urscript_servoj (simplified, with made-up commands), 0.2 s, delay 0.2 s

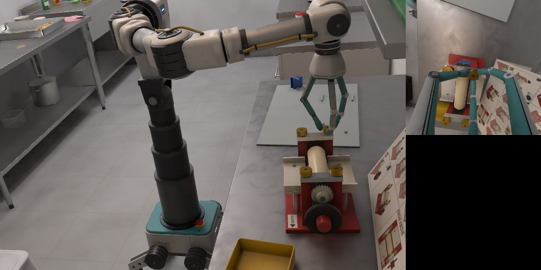R joints 94 57 -86 68 -92 96 -151, 607 -409 175, 0 0 -100, 96 -29 0, 22, tips 0 -17 198, 15 9 199, -15 8 199. Torso joints 389. Base. Camera 590 -1459 727, -26 85 -46, 97 22 -13
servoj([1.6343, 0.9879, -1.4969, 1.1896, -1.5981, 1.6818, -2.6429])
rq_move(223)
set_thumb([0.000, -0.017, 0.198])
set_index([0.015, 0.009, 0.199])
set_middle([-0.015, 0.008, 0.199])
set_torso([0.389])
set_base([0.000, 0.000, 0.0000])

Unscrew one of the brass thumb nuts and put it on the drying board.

servoj([1.6706, 0.9847, -1.5456, 1.1846, -1.5700, 1.6726, -2.1306])
rq_move(214)
set_thumb([0.000, -0.021, 0.199])
set_index([0.018, 0.010, 0.199])
set_middle([-0.017, 0.010, 0.199])
set_torso([0.386])
